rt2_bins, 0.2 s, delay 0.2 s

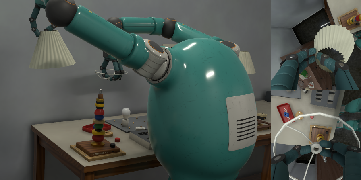R 396 74 301, 1 0 -100, -100 0 -1, 18, tips 0 -18 129, 12 16 130, -12 16 130. L 390 424 501, 13 17 -98, -61 -76 -21, 0, tips 0 8 145, 12 -6 147, -12 -6 146. Base. Camera -885 1181 601, 70 -69 -19, -69 -72 7

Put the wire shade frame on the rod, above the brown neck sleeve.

0 120 149 126 127 128 128 249 128 128 128 128 128 128 128 128 128 128 128 128 128 128 128 255 128 128 128 128 128 128 128 128 128 128 128 128
